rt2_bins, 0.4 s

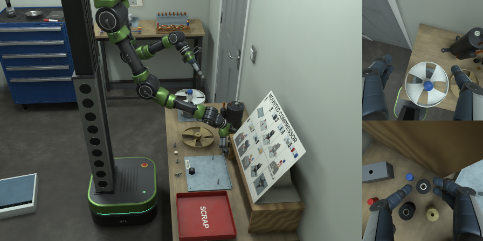R 656 -399 843, 29 -41 -87, -82 -58 0, 42, tips 0 -30 145, 12 29 146, -12 29 147. L 519 13 1100, 52 9 -85, 16 -99 0, 120, tips 0 69 146, 12 -68 147, -12 -68 147. Base. Camera 275 -1729 2017, 7 81 -59, 100 -8 1

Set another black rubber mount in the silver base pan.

0 128 128 128 128 126 128 188 128 132 128 128 125 128 128 123 128 128 128 128 128 128 128 13 128 128 128 128 128 128 128 128 128 128 128 128
